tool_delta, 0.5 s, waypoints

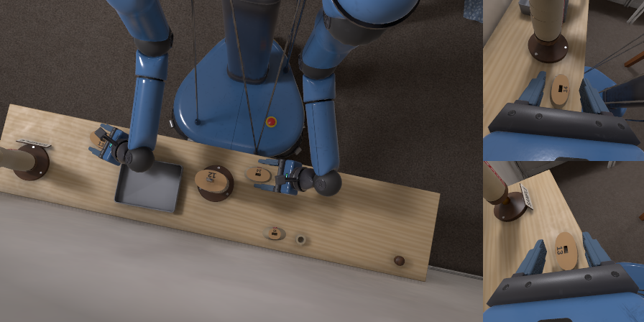R -428 1326 182, -69 64 33, 43 0 90, 68. L 62 1316 75, -75 64 14, 18 0 98, 63. Base. Camera 1389, 0 100 9, 100 0 0

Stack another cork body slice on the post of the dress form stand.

R472500531499499500500 L500500500 B500500500
